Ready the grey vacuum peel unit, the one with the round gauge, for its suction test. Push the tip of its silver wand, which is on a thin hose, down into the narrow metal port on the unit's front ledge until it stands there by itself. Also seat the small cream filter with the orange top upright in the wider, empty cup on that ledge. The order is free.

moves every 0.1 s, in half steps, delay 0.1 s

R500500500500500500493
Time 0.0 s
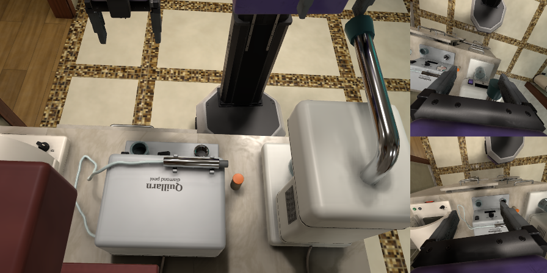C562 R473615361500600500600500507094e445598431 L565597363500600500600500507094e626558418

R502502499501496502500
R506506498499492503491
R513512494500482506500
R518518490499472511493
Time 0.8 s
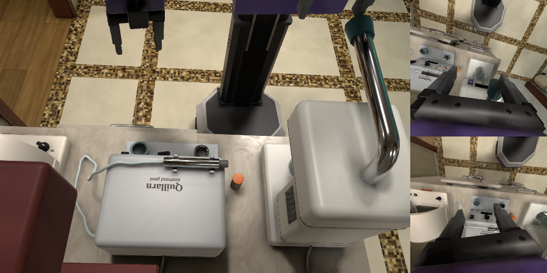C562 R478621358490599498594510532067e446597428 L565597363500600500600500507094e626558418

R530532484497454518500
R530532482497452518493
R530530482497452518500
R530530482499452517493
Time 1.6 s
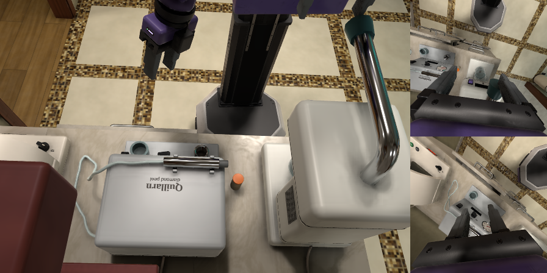C562 R488631352473595486558528576043e449594423 L565597363500600500600500507094e626558418

R532530481497452518500
R532530481499454517500
R532530481499454517500
R532532481499454517500
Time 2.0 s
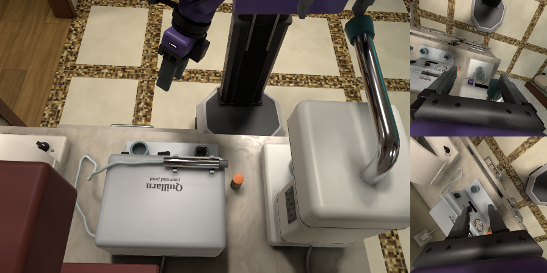C562 R493636349468592478533533588043e450593420 L565597363500600500600500507094e626558418

R532530481497452518500
R532532481497452518500
R534530481497452518500
R534530481499452517500
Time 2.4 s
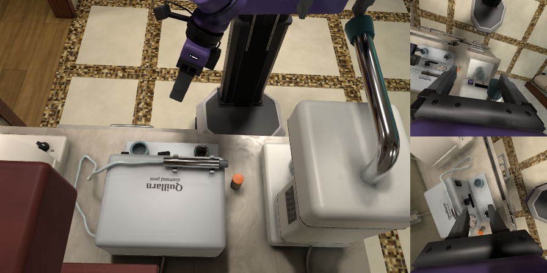C562 R497641346467589469509536593043e452593417 L565597363500600500600500507094e626558418

R536530480499454517500
R534530481499454517500
R536530480497452518500
R536530480497452518500
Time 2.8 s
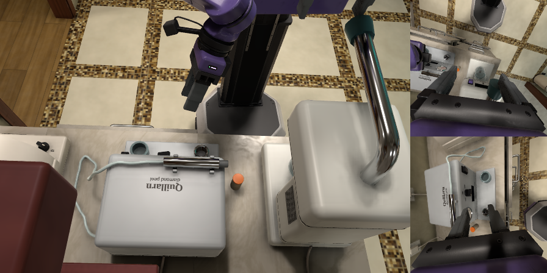C562 R503646343467586460481535592043e454592414 L565597363500600500600500507094e626558418

R536530480497452518500
R536530480497454518500
R536530482499452517500
R536530482499452517500
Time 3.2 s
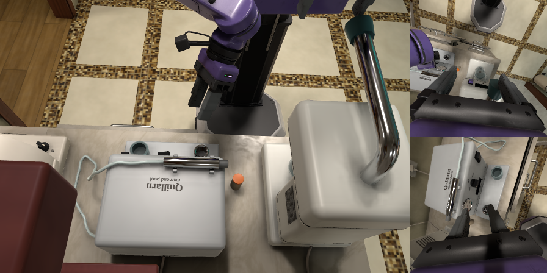C562 R509651340470582451454533582043e455592412 L565597363500600500600500507094e626558418

R536530482499452517500
R536530482499454517500
R536530482497454518500
R536530482497452518500
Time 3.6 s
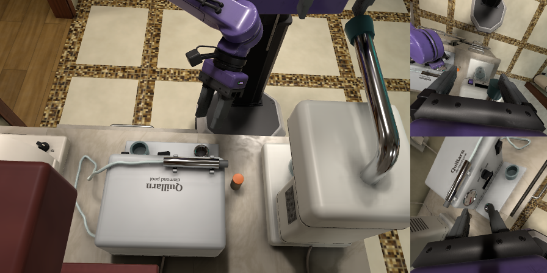C562 R514656337476579444431527567043e457593409 L565597363500600500600500507094e626558418

R538530481497452518500
R538530481499452517500
R539532483499454517500
R539532483499452517500
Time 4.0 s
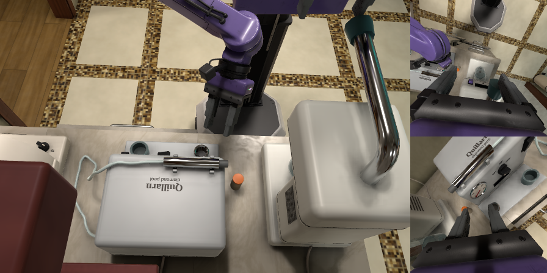C562 R521661333486576437412519543043e459594406 L565597363500600500600500507094e626558418

R539532483497452518500
R537530484497452518500
R537530484499454517500
R537530484499454517500
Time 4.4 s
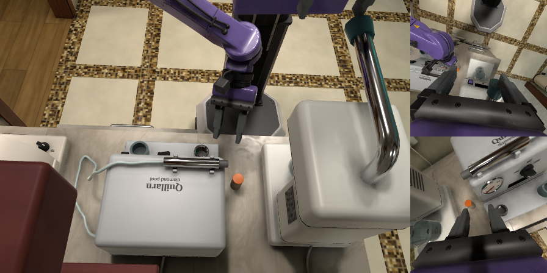C562 R527666331494575434403511521043e460594403 L565597363500600500600500507094e626558418

R536534482499456517500
R534540476499458515500
R527546468499468511500
R520556458498478507500
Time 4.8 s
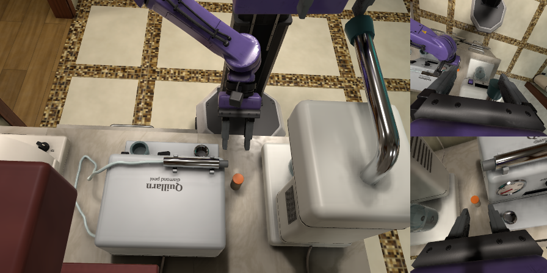C562 R533673326503575433400501496043e463596399 L565597363500600500600500507094e626558418

R512548460
R506532473
R503512489500498500500
hold
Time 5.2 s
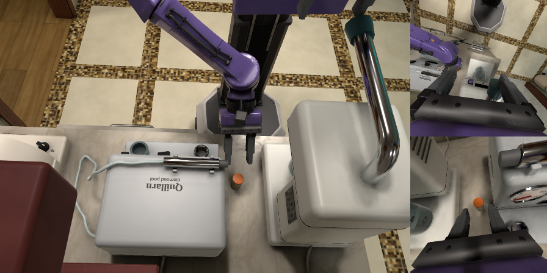C562 R534678322505574433400500493043e466598395 L565597363500600500600500507094e626558418

hold
hold
R501510491
R501518483
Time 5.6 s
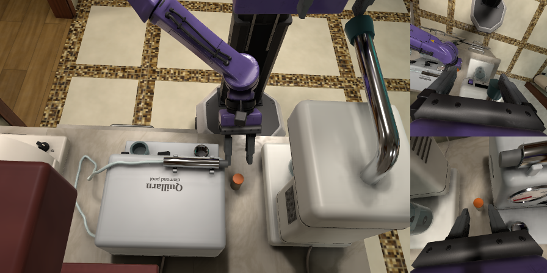C562 R534678322505574433400500493043e466599395 L565597363500600500600500507094e626558418

R501518485
hold
R501502497
hold
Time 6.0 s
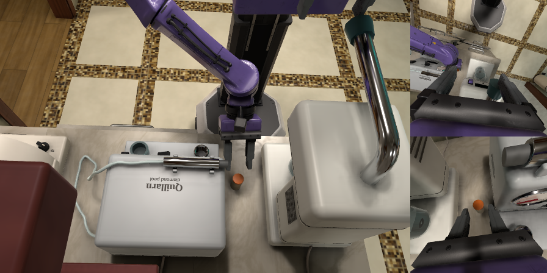C562 R534681320505574433400500493043e467600394 L565597363500600500600500507094e626558418

hold
hold
R501504496
R501510491
R501518483
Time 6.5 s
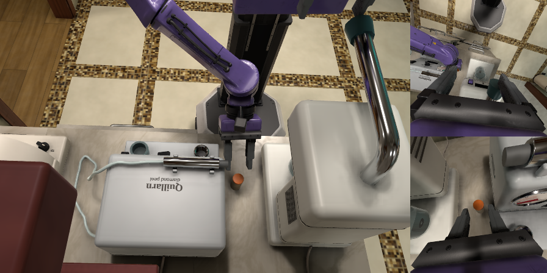C562 R534681320505574433400500493043e468600393 L565597363500600500600500507094e626558418

R503526476
R503532470
R503534470
R502528474
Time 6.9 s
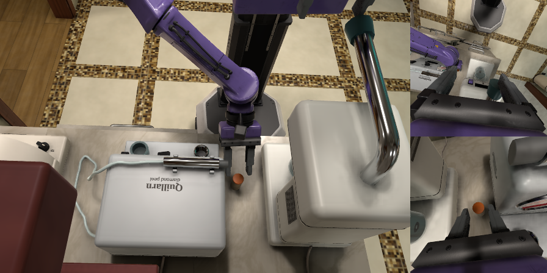C562 R534685316505574433400500493043e470603390 L565597363500600500600500507094e626558418

R501520483
R501512491
hold
hold
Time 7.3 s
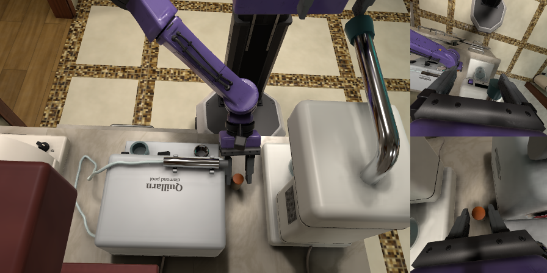C562 R535689313505574433400500493043e472604389 L565597363500600500600500507094e626558418

R500498500500500500481
hold
hold
R500500500
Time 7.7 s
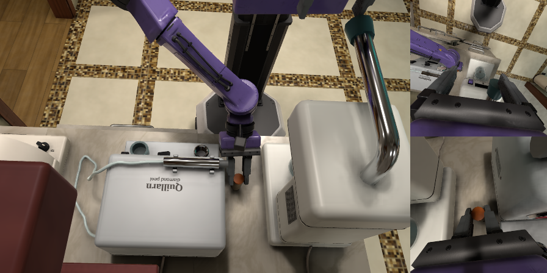C562 R535688313505574433400500493028e472604389 L565597363500600500600500507094e626558418

R500498500
R499490503500500500495
R498478507
R499458521500502500500
R498442540500504500500
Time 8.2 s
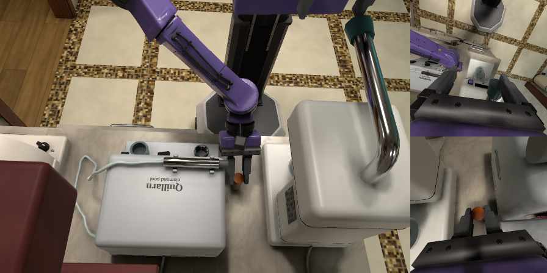C562 R534686314505574433400500493028e471603390 L565597363500600500600500507094e626558418

R498430566500506500500
R492428585500506500500
R468438584500508500500
R439452572500508500500
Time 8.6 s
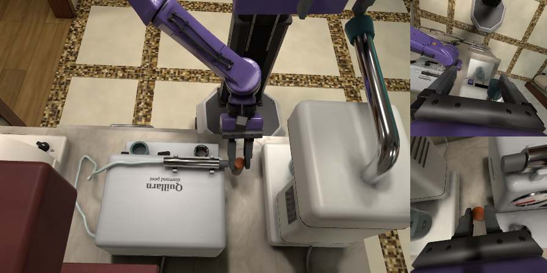C562 R533674325503574433400500496028e465597398 L565597363500600500600500507094e626558418

R405470550501510502500
R378484531501510502500
R363494517501510502500
R354498510500510500500
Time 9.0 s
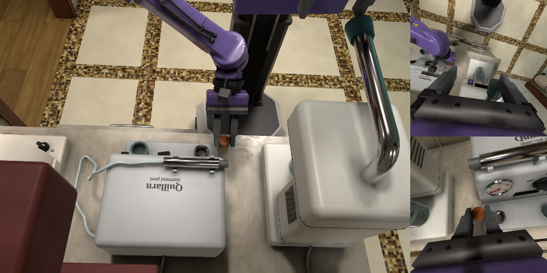C562 R519670332500574433400500500028e451601413 L565597363500600500600500507094e626558418

R353500506500510500500
R352502504500510500500
R354504503500510500500
R356506503
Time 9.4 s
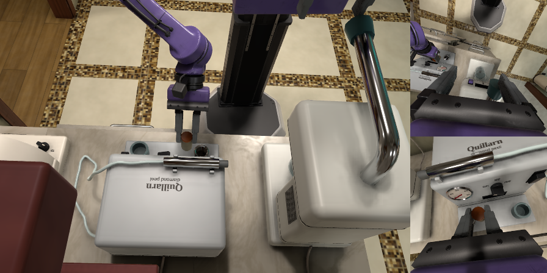C562 R495670333497574433400500505028e441619433 L565597363500600500600500507094e626558418

R368512503501508502500
R383516502501508502500
R414518501
R443516500
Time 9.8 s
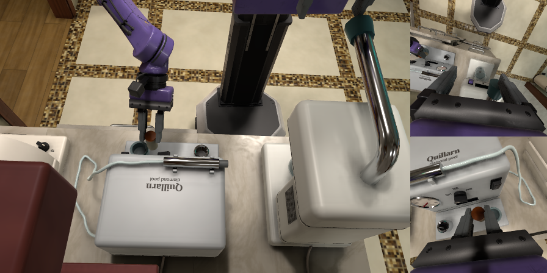C562 R475672333494574433400501509028e441635446 L565597363500600500600500507094e626558418

R471510501
hold
hold
R500500500
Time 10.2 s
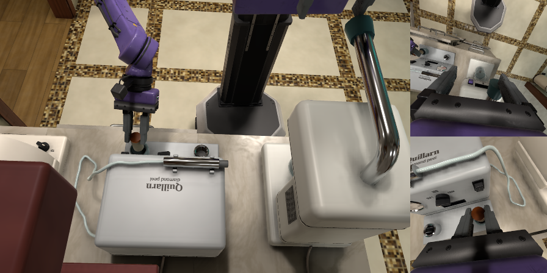C562 R469673333493574433401500510028e442637447 L565597363500600500600500507094e626558418

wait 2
R500508500499500498500
R503518501
R503530501499500496500
R503538503
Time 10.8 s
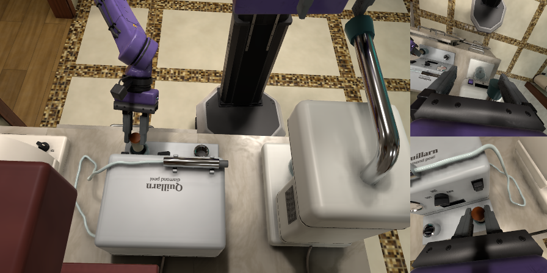C562 R470676333494574433401501510028e442637448 L565597363500600500600500507094e626558418

R504538505
R506536504499500498500
R505526503
R503520501
